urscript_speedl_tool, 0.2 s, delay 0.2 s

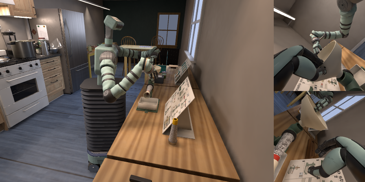R 135 332 1046, 31 93 19, 43 -32 85, 35, tips 12 15 104, 20 64 106, 6 63 105. L 135 293 1319, -8 86 -51, 15 51 84, 0, tips 13 -34 103, 19 -42 105, 6 -42 105. Base. Camera 598, 1 37 93, 100 -2 0

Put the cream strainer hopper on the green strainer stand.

speedl(in_tool([0.000, 0.000, 0.000, 0.00, 0.00, 0.00]), a=5) # right
rq_move(143) # right
set_thumb([0.000, 0.000, 0.000]) # right
set_index([0.000, 0.000, 0.000]) # right
set_middle([0.000, 0.000, 0.000]) # right
speedl(in_tool([-0.009, 0.004, 0.006, 0.03, -0.02, 0.01]), a=5) # left
rq_move(255) # left
set_thumb([0.000, 0.000, 0.000]) # left
set_index([0.000, 0.000, 0.000]) # left
set_middle([0.000, 0.000, 0.000]) # left
set_base([0.000, 0.000, 0.00])
